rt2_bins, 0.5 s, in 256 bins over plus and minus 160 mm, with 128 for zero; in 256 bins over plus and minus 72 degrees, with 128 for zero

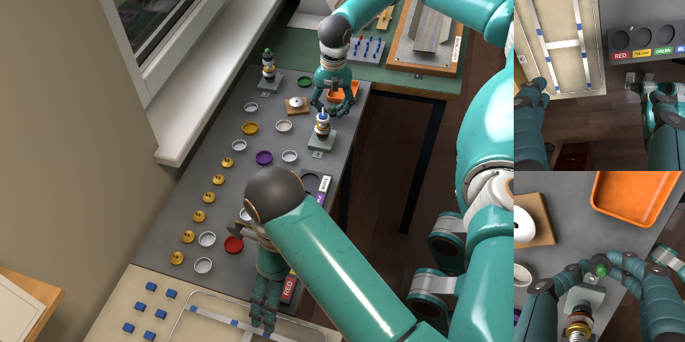R 485 -77 33, 0 0 -100, -86 -51 0, 20, tips 0 -20 146, 12 17 146, -12 18 146. L 331 460 175, 0 0 -100, 0 -100 0, 126, tips 0 75 145, 12 -74 147, -12 -74 147. Base. Camera 154 717 834, 39 -51 -77, -86 -50 -11

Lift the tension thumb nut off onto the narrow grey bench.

0 128 128 120 128 128 128 246 128 128 128 128 128 128 128 129 128 128 128 128 128 128 128 0 128 128 128 128 128 128 128 128 128 128 128 128
